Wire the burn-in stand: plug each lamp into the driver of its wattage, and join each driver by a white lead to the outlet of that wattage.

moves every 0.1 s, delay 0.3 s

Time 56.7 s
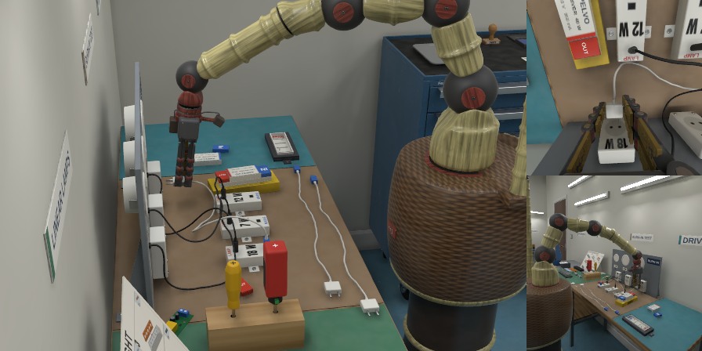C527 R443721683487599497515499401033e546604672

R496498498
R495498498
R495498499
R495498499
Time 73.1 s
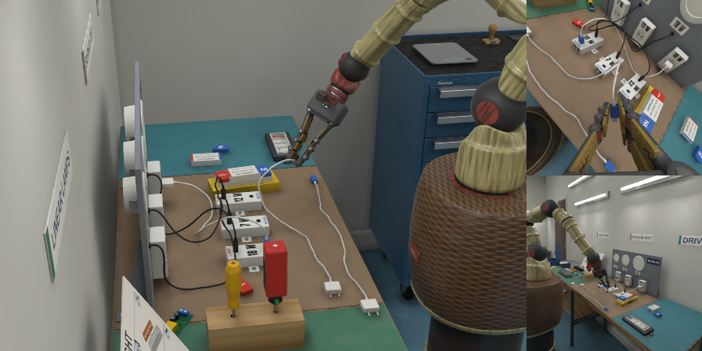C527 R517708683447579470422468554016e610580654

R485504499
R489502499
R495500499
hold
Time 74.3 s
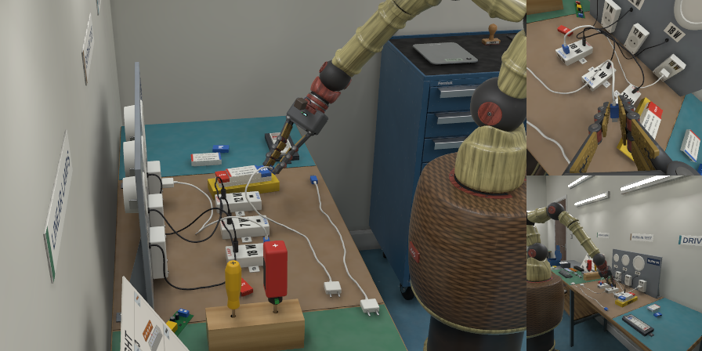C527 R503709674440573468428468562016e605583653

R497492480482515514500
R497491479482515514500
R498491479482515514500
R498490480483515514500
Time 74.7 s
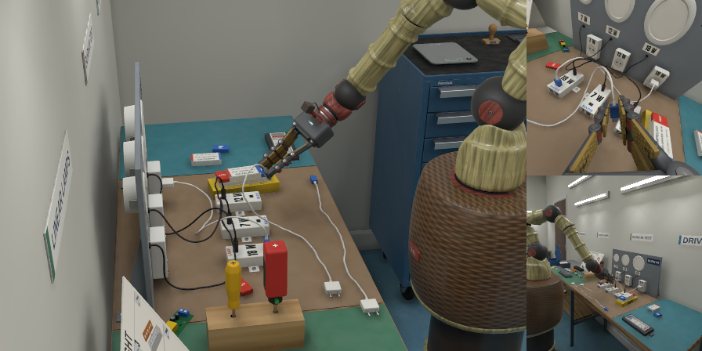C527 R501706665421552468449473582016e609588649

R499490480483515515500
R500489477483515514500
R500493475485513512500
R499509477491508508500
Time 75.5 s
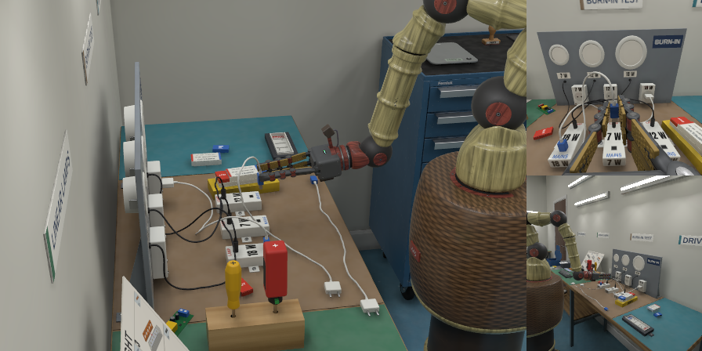C527 R498706647402514486486498599016e594596647

R501523503
R501510502
R501502500
hold
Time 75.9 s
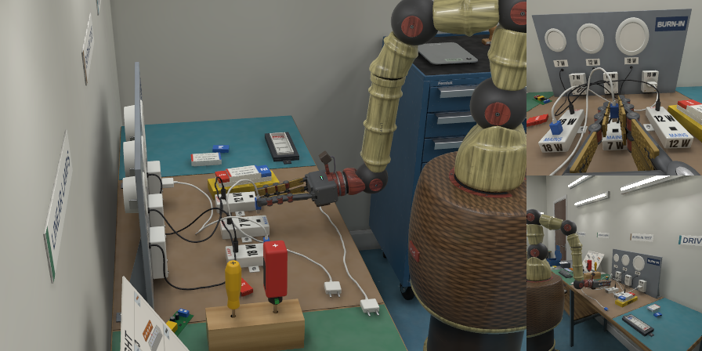C527 R497721648402513485485499599016e582609651

hold
hold
hold
R500498501
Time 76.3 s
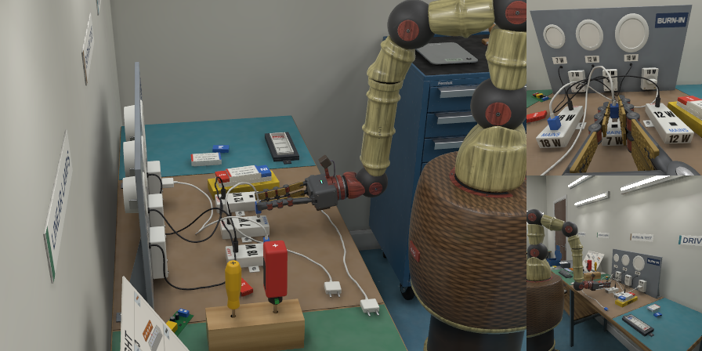C527 R497722648402514486485499599016e582609652

hold
R500498501
hold
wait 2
R502499500e495500500
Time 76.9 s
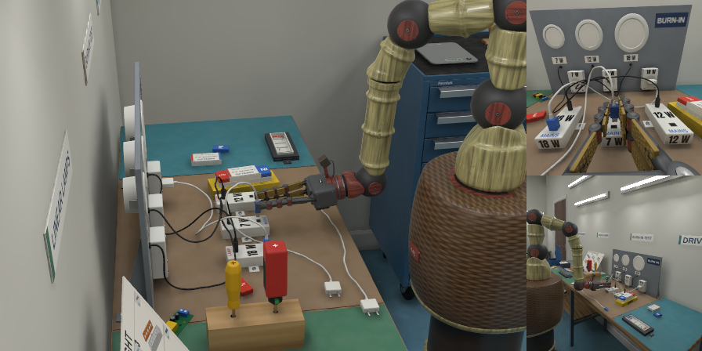C527 R497722648402514486485499599016e581609652

R504499499
R504501498
R503504499
R501504500
R501504500
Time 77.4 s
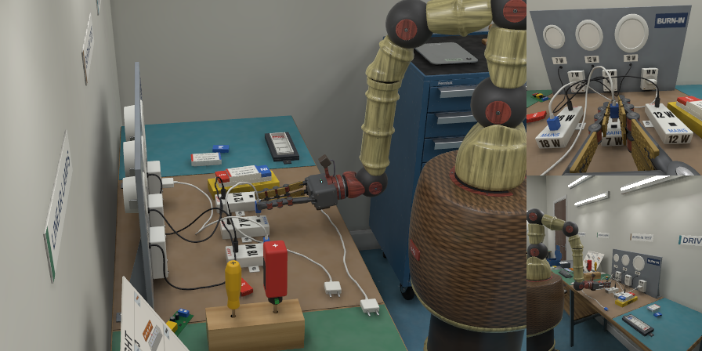C527 R498722648402514486485499599016e581610652

R501504500501500499500
R501504500
R501504500
R501505500
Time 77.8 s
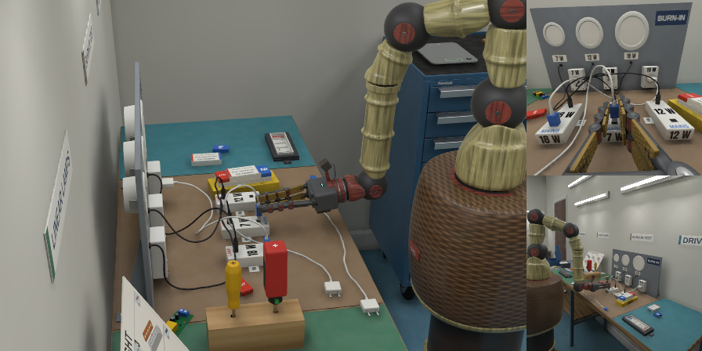C527 R498725648402514486485499599016e580612652

R501505500
R501506500
R501508500
R502507500
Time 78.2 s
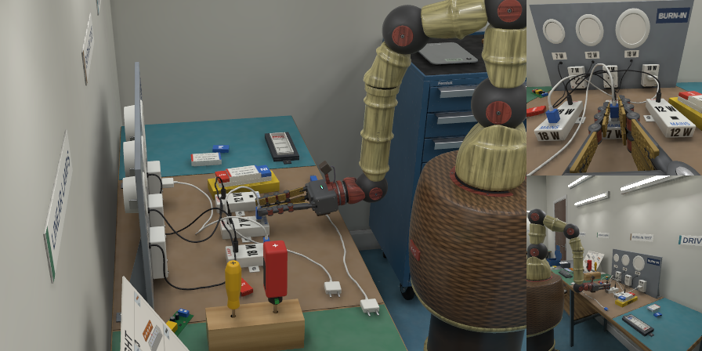C527 R498726647402514485485498599016e579613653

R502509500
R502511500
R502512500
Re458503514
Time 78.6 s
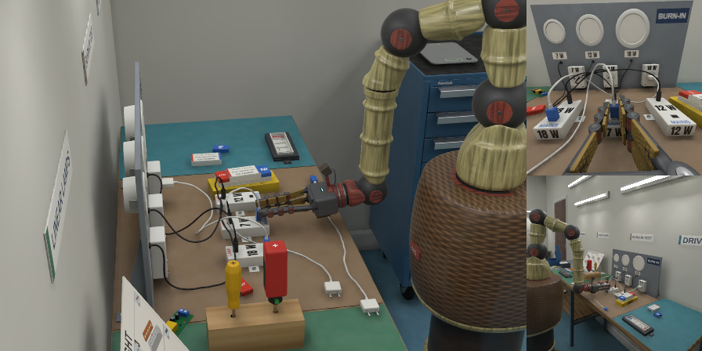C527 R498727647402512486485498599016e577615653

Re459501514
Re460500515
Re460500515
hold
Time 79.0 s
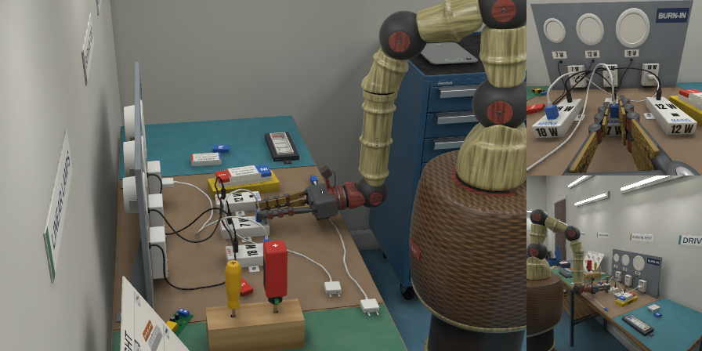C527 R498728647402512485485498599016e577617653

hold
R502503500500500497510
R502500499
R502499499
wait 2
Re489500504
Re490500503
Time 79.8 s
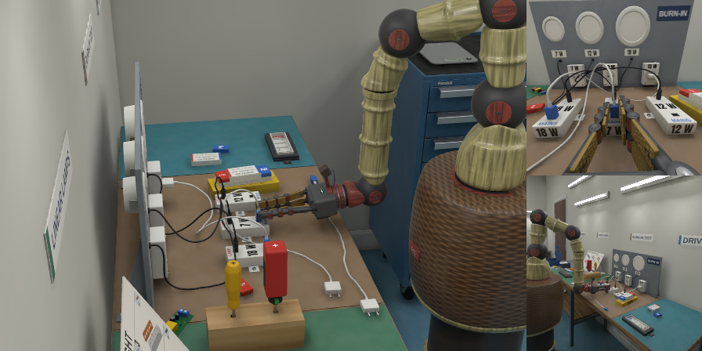C527 R497728647402514486485498599017e577615653

R503497501499500500505
R513491502
R524485507501500500508
R528477521504497498500
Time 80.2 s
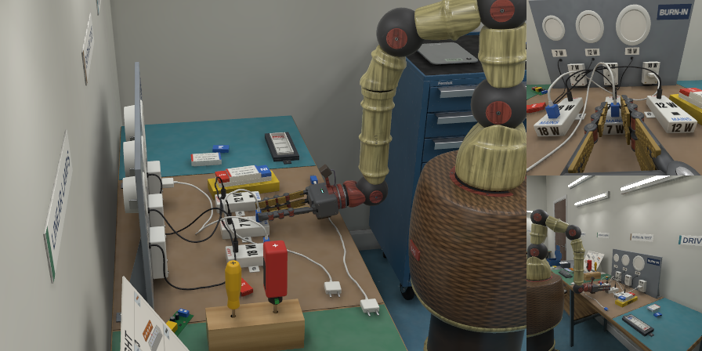C527 R498729647402515485485498599027e575614654

R523474535507493495500
R514479544514487490500
R507489545522480484500
R504494544527477480500
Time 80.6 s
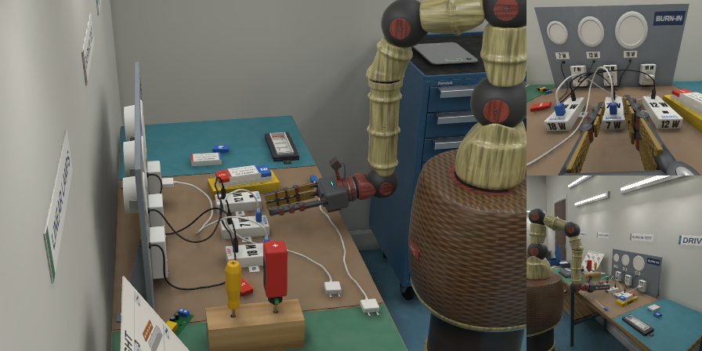C527 R507722653403517483482496598037e584604662

R504495543528476479500
R506496541528476479500
R508497541528477479500
R511498539528477480500
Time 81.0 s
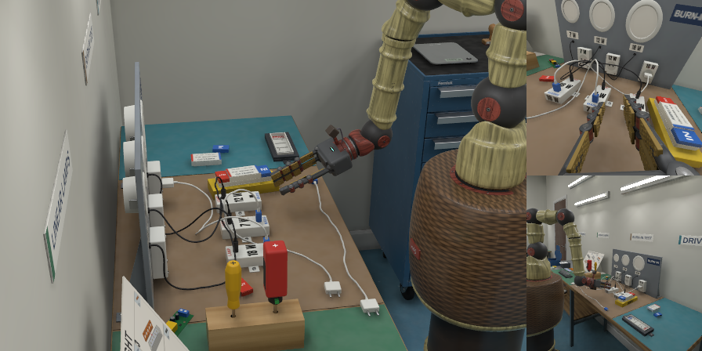C527 R510718671417546468453475585037e594585669

R514499537528477480500
R517500533527477480500
R518501530526478481500
R519502525524480482500
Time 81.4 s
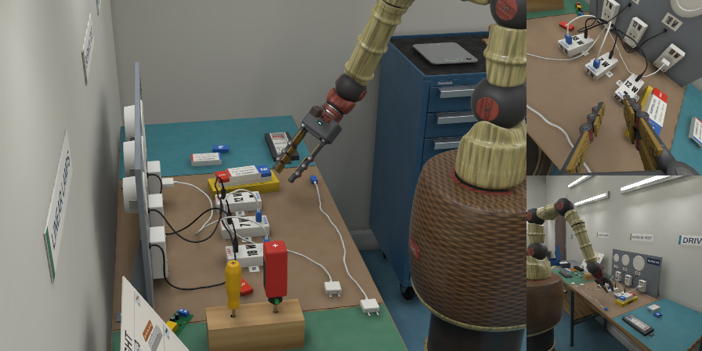C527 R514718687447579469421467551037e592573670

R519503521522482484500
R519504519521483485500
R522510522520484486500
R526517525518485487500
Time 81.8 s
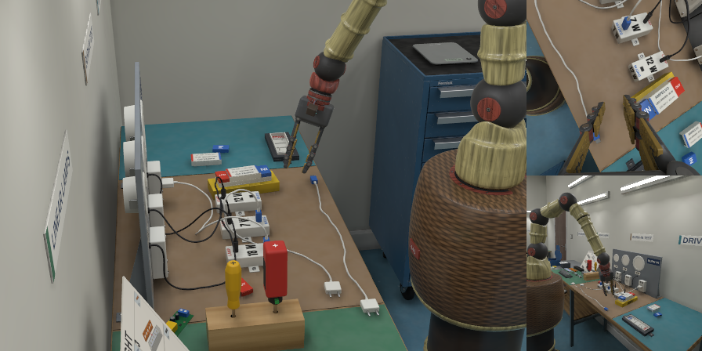C527 R522719699477597488403479515037e586567668

R522523520513489490500
R512525511507494495500
R504519504
hold
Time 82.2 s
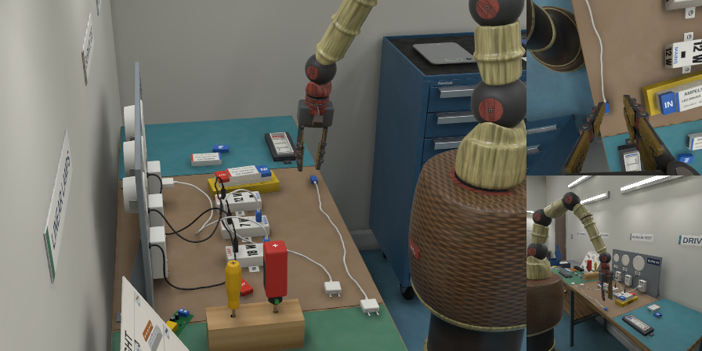C527 R532725708496599510401497490037e581569669

R500500500
R501498499
hold
hold
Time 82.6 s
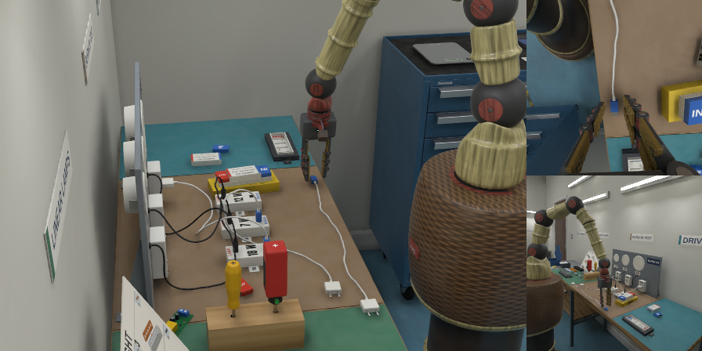C527 R533731710498599513401500487037e578572670

R500502500501500500487
R500505500
R501509499
R502510499
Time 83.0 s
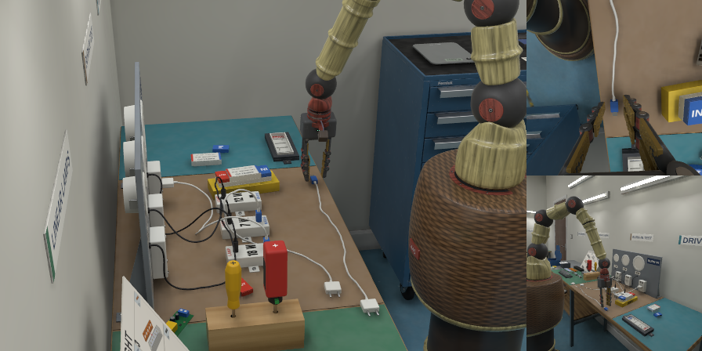C527 R533732710498599514401500487037e578572670

R502509499
R501505500
hold
R501500500
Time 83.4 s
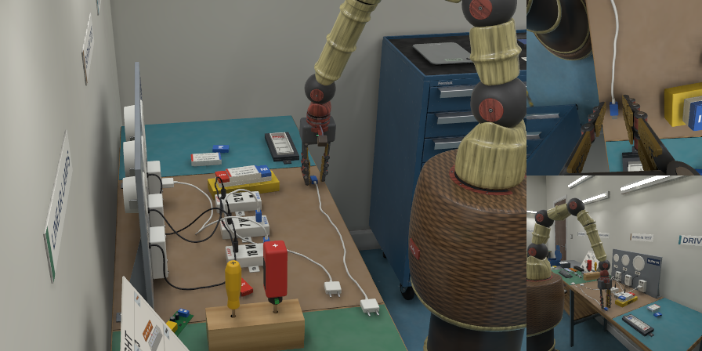C527 R533736710499599514401501487027e576575672

hold
R501500500500500500475
hold
hold
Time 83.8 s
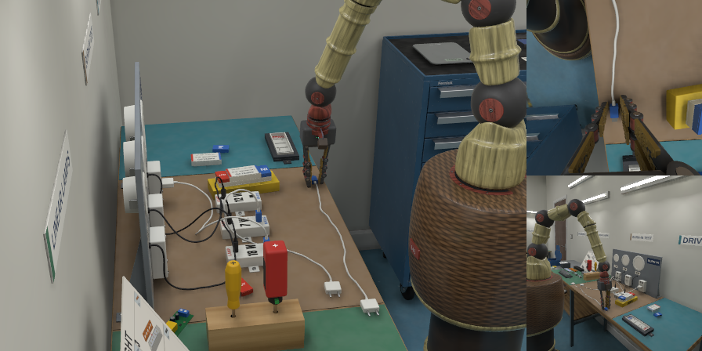C527 R533737710498599514401500487024e576576672

hold
hold
R502500499
hold
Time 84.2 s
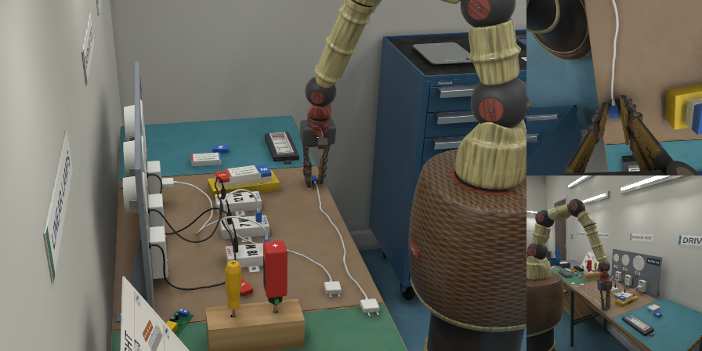C527 R533737710498599514401500487018e576576672

hold
hold
hold
R500489507
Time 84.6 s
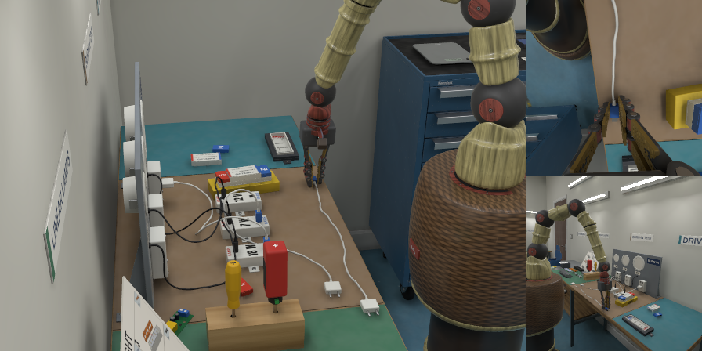C527 R533737710498599514401500487017e576576672

R496477515500501500500
R486462517497503503500
R480456511494505505500
R478462500488510509500
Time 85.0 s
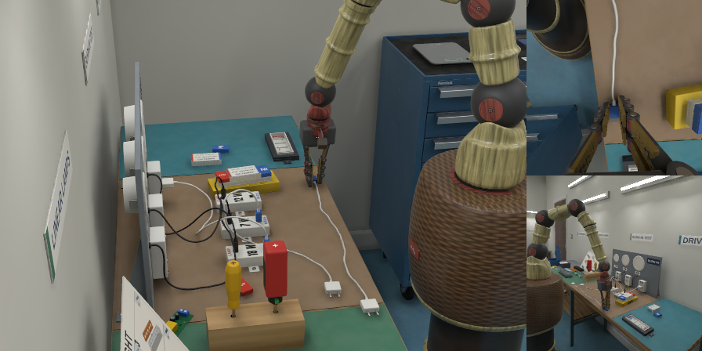C527 R533735712498599514401500487016e577574672

R481475490483515512500
R483484484479518515500
R482487481477519518500
R482488479476520519500
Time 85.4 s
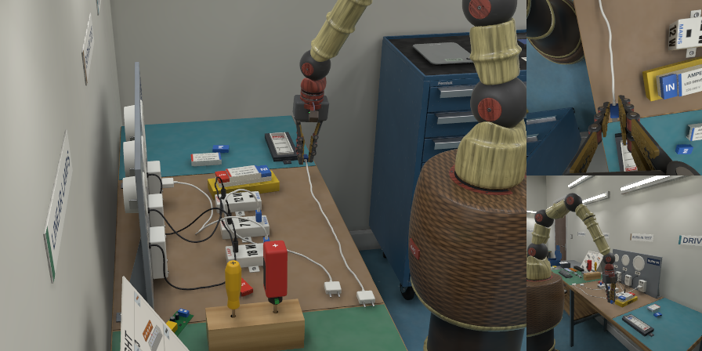C527 R525720715490599503401490498016e582567674

R482489477475521520500
R482489476475522520500
R482490476474522520500
R481489476474522520500
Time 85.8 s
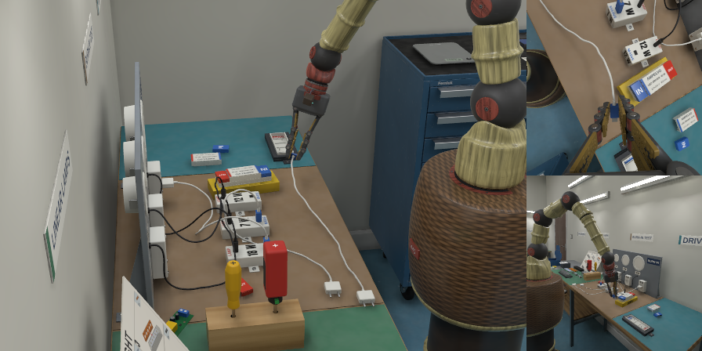C527 R517715707464591478409472531016e588569678

R481489476474522520500
R481489477475522519500
R481488476475522519500
R481489475475522519500
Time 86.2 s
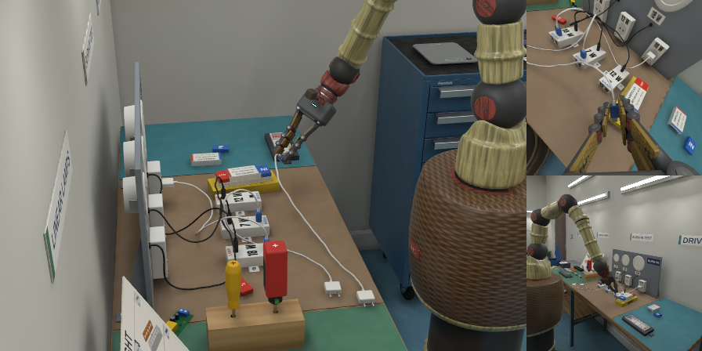C527 R509711698433566466434468568016e590576681

R480492474474522520500
R480504475477519518500
R481526477484514512500
R486539483491508507500
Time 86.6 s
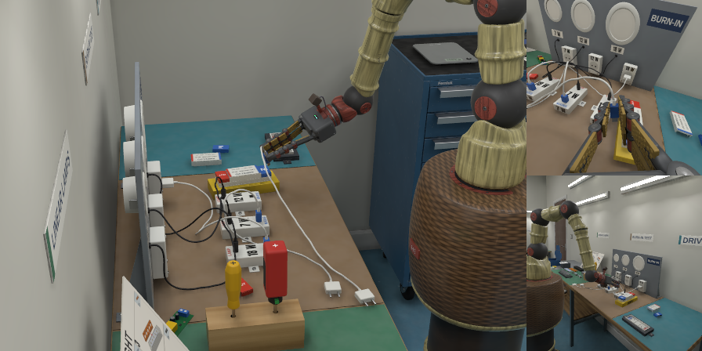C527 R500707688410533473466483593016e585587680

R494538490
R501525496
R504511497
hold
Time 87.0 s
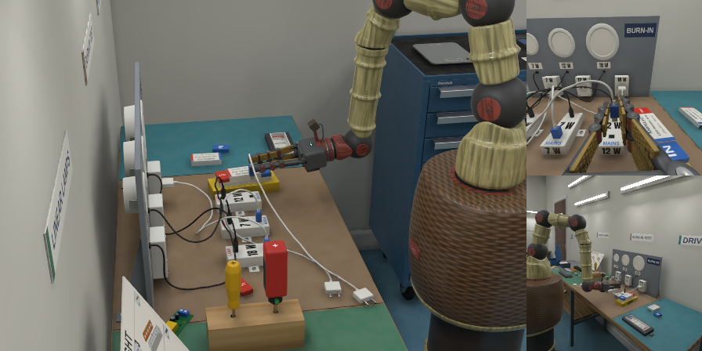C527 R492718681402514485484498599016e573606681

hold
hold
hold
hold
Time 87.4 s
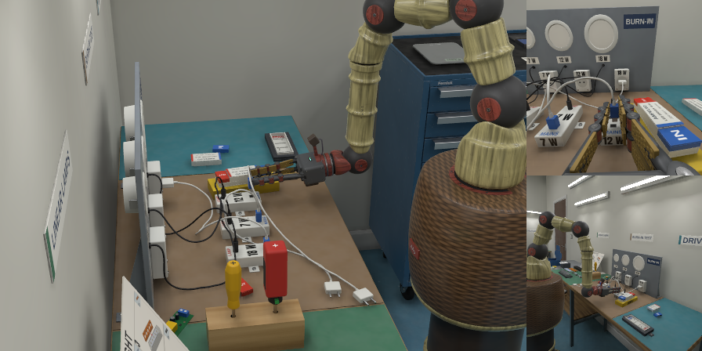C527 R492722680402514485485498599016e572609681

R502499499
R502501498499501500500
R502503498
R502504499
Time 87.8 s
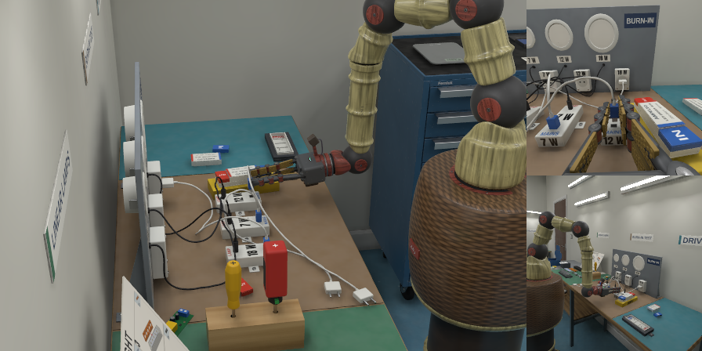C527 R492723680402514485485498599016e572609681

R501504500
R501504500
R501504499
R501504499
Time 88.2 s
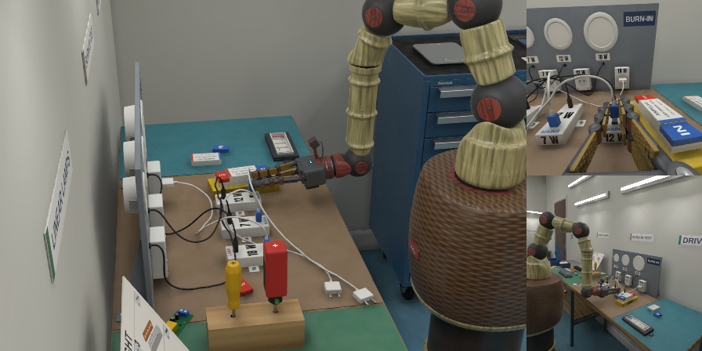C527 R493725680402514486485499599016e571611681

R501506499
R501505500
R501506500
R501507500
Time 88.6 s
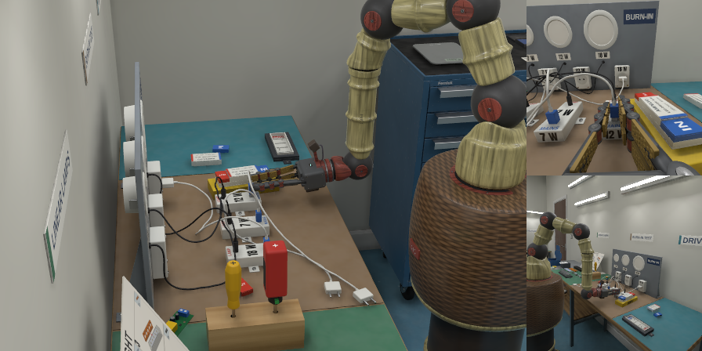C527 R493727680402514486485499599016e570613682

R501508500
R501510499
R502508499
hold
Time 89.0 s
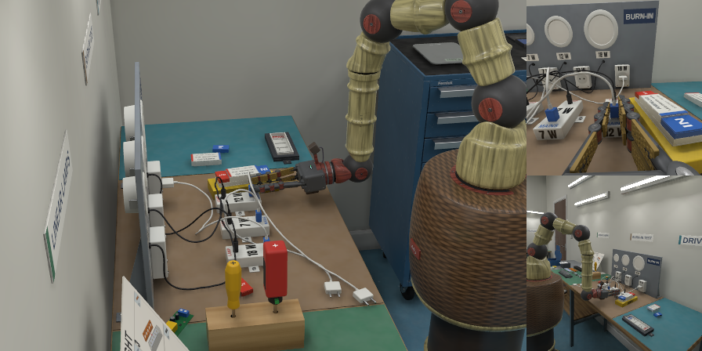C527 R493729680402513485485499599016e569616683

hold
R501503499500500497510
R501500499
R501499499
